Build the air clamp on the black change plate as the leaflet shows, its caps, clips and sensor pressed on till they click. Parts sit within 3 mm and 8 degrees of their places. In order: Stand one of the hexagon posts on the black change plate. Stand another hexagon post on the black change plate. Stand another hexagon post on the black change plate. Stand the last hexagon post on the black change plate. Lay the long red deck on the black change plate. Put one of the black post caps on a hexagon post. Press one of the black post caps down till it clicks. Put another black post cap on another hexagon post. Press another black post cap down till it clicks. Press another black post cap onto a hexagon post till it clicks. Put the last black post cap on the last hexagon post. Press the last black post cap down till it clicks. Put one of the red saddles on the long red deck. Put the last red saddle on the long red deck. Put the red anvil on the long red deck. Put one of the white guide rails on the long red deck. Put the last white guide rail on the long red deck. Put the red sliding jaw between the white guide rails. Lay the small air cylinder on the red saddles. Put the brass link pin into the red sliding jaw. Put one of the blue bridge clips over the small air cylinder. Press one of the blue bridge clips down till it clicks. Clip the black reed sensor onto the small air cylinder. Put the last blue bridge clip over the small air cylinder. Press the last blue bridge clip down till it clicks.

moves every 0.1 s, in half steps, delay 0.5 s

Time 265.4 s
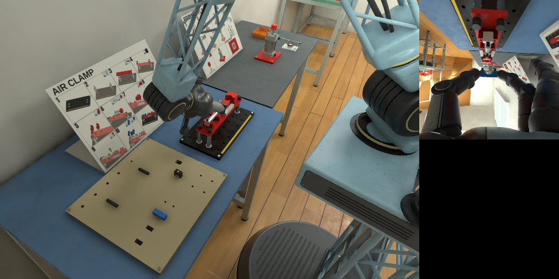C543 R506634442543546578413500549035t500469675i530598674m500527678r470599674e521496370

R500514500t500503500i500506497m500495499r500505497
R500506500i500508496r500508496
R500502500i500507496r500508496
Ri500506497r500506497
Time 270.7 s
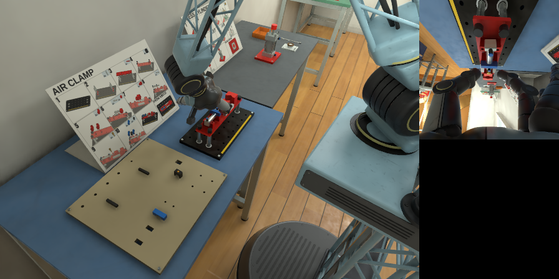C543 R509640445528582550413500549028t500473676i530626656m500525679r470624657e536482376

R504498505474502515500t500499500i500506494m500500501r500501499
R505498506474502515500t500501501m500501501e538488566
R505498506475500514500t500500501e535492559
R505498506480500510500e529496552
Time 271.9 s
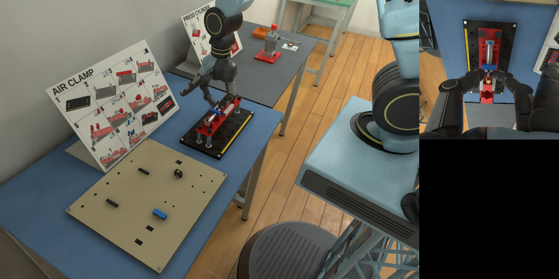C543 R510638449500600500413500549013t500480676i530619662m500517678r470624657e558471408

R500508500
R500516500t500502500m500498500
R500516497t500505500m500495500
R498512496501500498500t500505500
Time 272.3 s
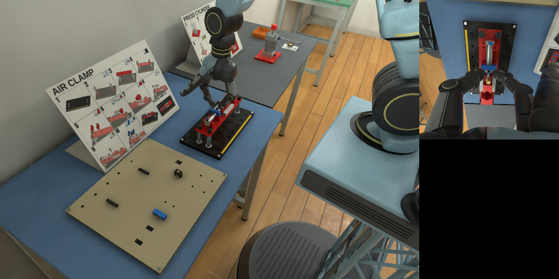C543 R510638448500600499413500549013t500480676i530619662m500517678r470624657e558471408

Rt500505500m500495500
R500502500500500500500t500505500m500494500
R500504500t500505500
R500508500t500505500m500496500
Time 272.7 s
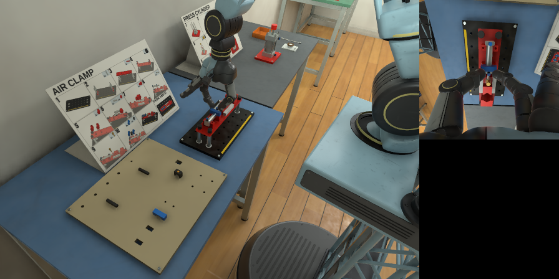C543 R510641448500600499413500549012t500481676i530619662m500516678r470624657e557472409

R500512500t500509496i500504496m500486494r500498502
R500518500t500518491i500501499m500473485r500494505
R500520500t500525486i500497502m500463476r500493506
R499524502i500495504m500464477r500492506
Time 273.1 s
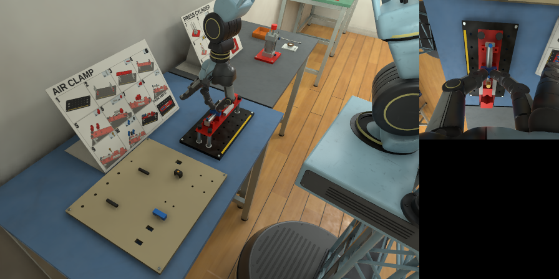C543 R510642448500600500413500549000t500487676i530619662m500509678r470624657e555473409

R496526502t500523488i500495504r500492506
R496528502i500497502r500492506
Ri500498501m500465478r500492505
Ri500498501r500492505
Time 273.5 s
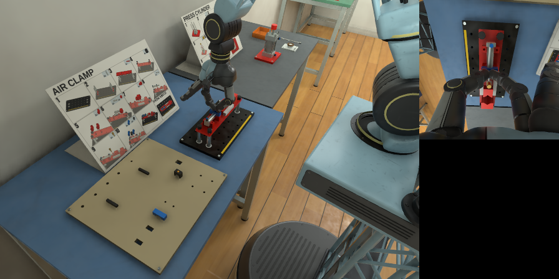C543 R510642448501600500413501549000t500490675i530617664m500507677r470621660e555473410

Ri500497502r500492505
Ri500495503r500492505
R496524502t500522489m500465479r500493504
R496500502t500513494i500502498m500477487r500502499
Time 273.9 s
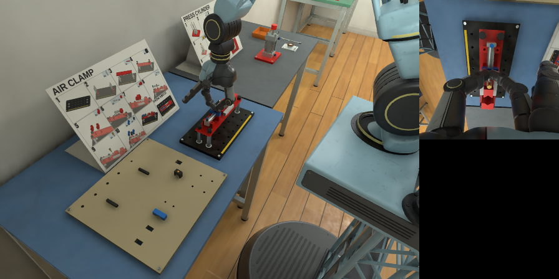C543 R511643448501600499413501549000t500490674i530609669m500507677r470610668e554474410

R495474496t500494499i500512492m500501497r500515491
R484452468502502501500t500482501i500514490m500519501r500521486
R470448437t500481502i500513490m500521502r500518486
R453482412500504500500t500485502i500509492r500511491
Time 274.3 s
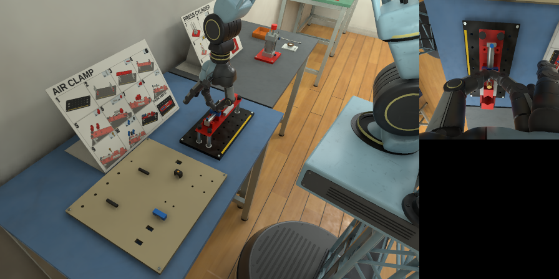C543 R511643448501600499413501549000t500490674i530606672m500507677r470602673e554474410

R443518402i500511491m500508501r500505496
R441534398500504500500r500505496
R444536395499504502500i500505496r500503497
R447536395499504502500
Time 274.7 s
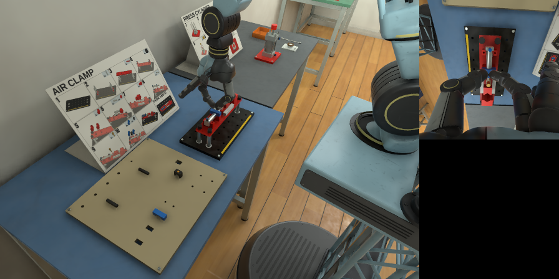C543 R508636443500600500413500550010t500482674i530616664m500515676r470617664e558471406

R446536399499504502500r500502498
R449536404r500504496
R455534416499502502500i500502498
R467538438499504502500i500502498
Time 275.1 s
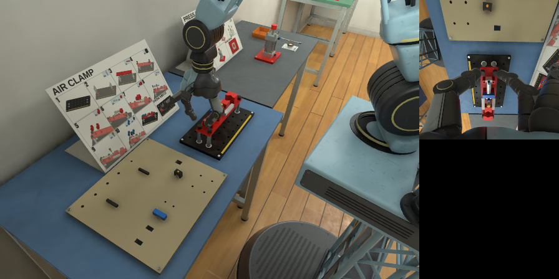C543 R495640419501600500415500553033t500471676i530625656m500527678r470623659e550473393

R477542458
R488538479
R498530493i500503497
R502516501
